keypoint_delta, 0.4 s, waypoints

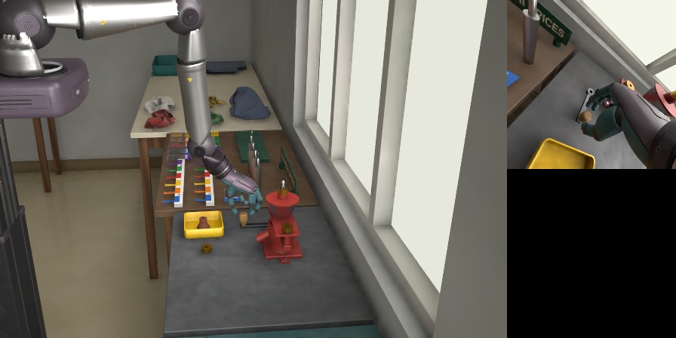R -28 696 1377, 0 100 0, 100 0 9, 32, tips 15 23 124, 24 70 126, 7 70 125, -10 40 66, -22 40 59. Base. Camera 751, 0 38 92, 100 0 0

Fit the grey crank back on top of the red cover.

R499518499516500503488499500t500506500i500489500m500491500r500500500l500500500 B500500500
